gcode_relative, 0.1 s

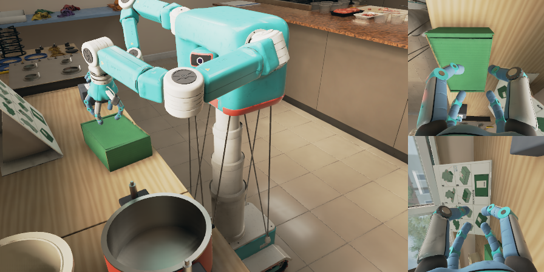R 443 -374 150, 95 -3 -31, -20 72 -67, 33, tips 0 -24 122, 22 0 122, 0 22 122, -21 0 122. L 482 31 176, 4 -26 -96, 62 76 -18, 60, tips 0 37 123, 36 0 124, 0 -37 123, -37 0 123. Base. Camera 650 982 607, -41 -76 -50, -87 50 -4

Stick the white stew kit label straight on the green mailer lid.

T1 G91 G1 X-14.9 Y-16.6 Z0.0 A0.0 B0.0 C0.0 S35.5
T2 G91 G1 X0.0 Y0.0 Z0.0 A0.0 B0.0 C0.0 S60.4
